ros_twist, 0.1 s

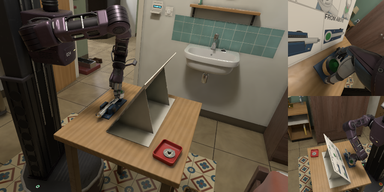R 357 -2 862, -1 0 -100, 5 -100 0, 71, tips 13 -2 104, 20 81 105, 5 81 105, -8 34 55, -18 33 50. Base. Camera 541 -871 1356, -5 87 -50, 99 11 9

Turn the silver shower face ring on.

twist: {linear: {x: -0.005, y: 0.002, z: 0.000}, angular: {x: 0.00, y: 0.02, z: 2.07}}
gripper: {position: 0.071}
thumb: {thumb_x: 0.000, thumb_y: 0.000, thumb_z: 0.000}
index: {index_x: 0.000, index_y: 0.000, index_z: 0.000}
middle: {middle_x: 0.000, middle_y: 0.000, middle_z: 0.000}
ring: {ring_x: 0.000, ring_y: 0.000, ring_z: 0.000}
little: {little_x: 0.000, little_y: 0.000, little_z: 0.000}
cmd_vel: {linear: {x: 0.000, y: 0.000}, angular: {z: 0.00}}
